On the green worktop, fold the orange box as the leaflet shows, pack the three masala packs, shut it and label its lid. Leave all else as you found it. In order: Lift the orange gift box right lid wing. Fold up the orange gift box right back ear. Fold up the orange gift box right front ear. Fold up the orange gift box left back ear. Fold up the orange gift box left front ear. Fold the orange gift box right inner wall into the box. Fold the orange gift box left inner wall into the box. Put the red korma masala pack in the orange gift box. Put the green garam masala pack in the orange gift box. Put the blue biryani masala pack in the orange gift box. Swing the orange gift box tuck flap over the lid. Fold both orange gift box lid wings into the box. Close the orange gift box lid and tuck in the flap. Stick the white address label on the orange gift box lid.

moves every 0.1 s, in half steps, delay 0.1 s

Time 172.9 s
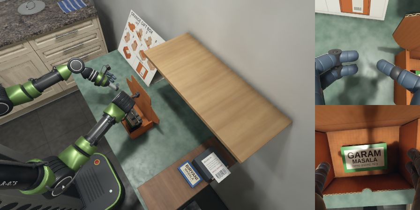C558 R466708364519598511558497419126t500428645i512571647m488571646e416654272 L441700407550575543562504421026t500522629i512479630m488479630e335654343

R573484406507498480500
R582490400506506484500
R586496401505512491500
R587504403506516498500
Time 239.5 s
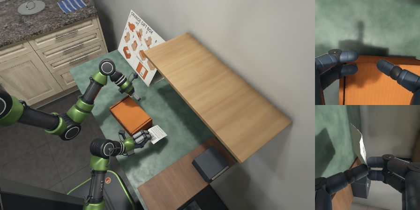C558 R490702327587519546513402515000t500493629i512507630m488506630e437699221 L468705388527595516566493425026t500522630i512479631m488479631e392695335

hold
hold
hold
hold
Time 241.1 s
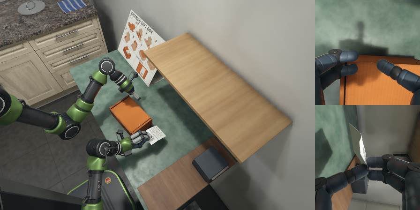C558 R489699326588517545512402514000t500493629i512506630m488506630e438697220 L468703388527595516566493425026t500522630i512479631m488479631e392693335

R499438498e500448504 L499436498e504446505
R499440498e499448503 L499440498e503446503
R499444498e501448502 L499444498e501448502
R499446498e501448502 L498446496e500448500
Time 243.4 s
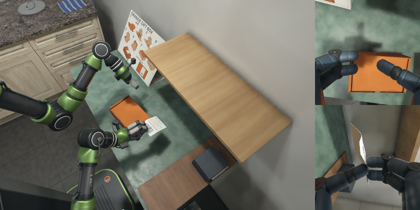C558 R488678328588517545513402513000t500493629i512506630m488506630e436675222 L467681391527595516566494425026t500522630i512479631m488479631e390671338

B500549500
B501555500
B501557500
B500556499
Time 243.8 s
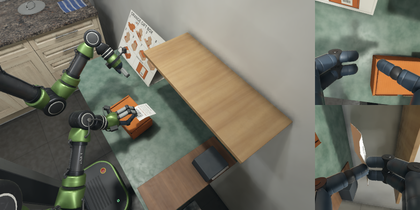C558 R474678348588517545512402514000t500493629i512506630m488506630e424675239 L453682410527595516566493426026t500522630i512479631m488479631e379671354

B500552499
B500545500
B500535500
B500523500
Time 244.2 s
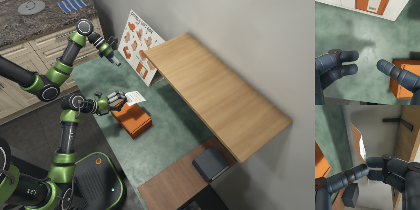C558 R462678366588517545512402514000t500493629i512506630m488506630e411675258 L441682428528595515566493425026t500522630i512479631m488479631e366671373

B501511500
hold
hold
hold
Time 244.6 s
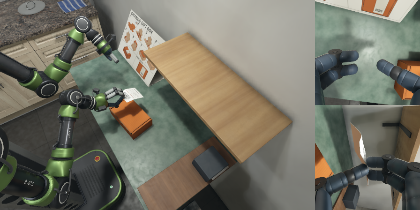C558 R460678369588517545512402514000t500493629i512506630m488506630e408675263 L439682431527595516566493425026t500522630i512479631m488479631e362671378

hold
hold
hold
hold
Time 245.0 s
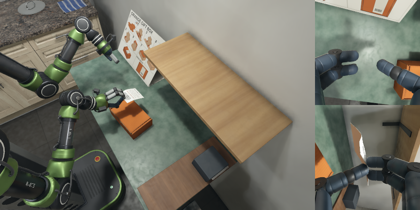C558 R460678369588517545512402514000t500493629i512506630m488506630e408675263 L439682431527595516566493425026t500522630i512479631m488479631e362671378

hold
hold
hold
hold
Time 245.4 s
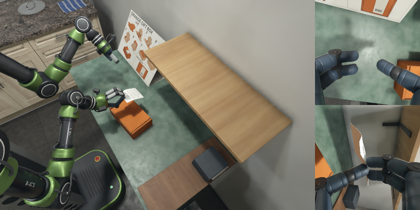C558 R460678369588517545512402514000t500493629i512506630m488506630e408675263 L439682431527595516566493425026t500522630i512479631m488479631e362671378

hold
hold
hold
R496510491499498503500 L521510478497500503500
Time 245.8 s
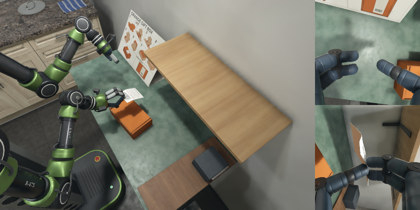C558 R460678369588517545512402514000t500493629i512506630m488506630e408675263 L439682431527595516566493425026t500522630i512479631m488479631e362671378

R493520483500496504500 L546520455492500508500
R491528478498494505500 L566530431489500511500
R492530475498494505500 L573534417488500512500
R499530477 L574538408488500514500
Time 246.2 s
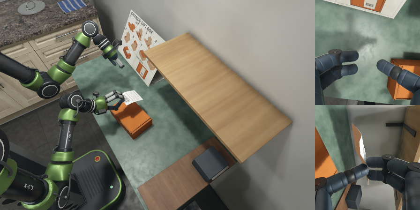C558 R459681367587519546514402515000t500493629i512506630m488506630e408675260 L445685425524596512566493426026t500522630i512479631m488479631e365671377

R507528475 L573536404490500513500
R512526477500502500500 L567536400490500513500
R514524477500504500500 L559536399490500513500
R515518483501504497500 L551534405492500512500
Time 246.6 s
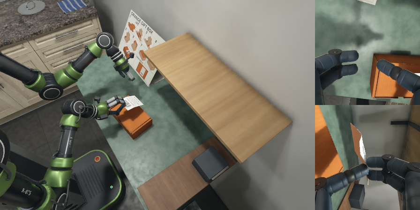C558 R460687363586521547515402516000t500493629i512506630m488506630e407674255 L460693407514599505567494426026t500522630i512479631m488479631e371670375

R517514484502502495500 L542528415496502510500
R519512488504502494500 L532522428497502508500
R517510489504502494500 L523516442496500506500
R510504493 L512510462497500503500
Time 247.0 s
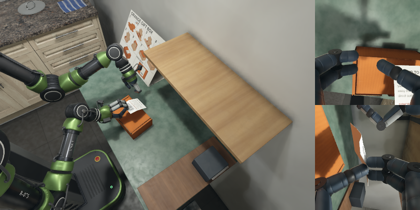C558 R464690360587518546513402514000t500493629i512506630m488506630e406674252 L467698392507600502567497426026t500522630i512479631m488479631e375669372

hold
hold
hold
hold
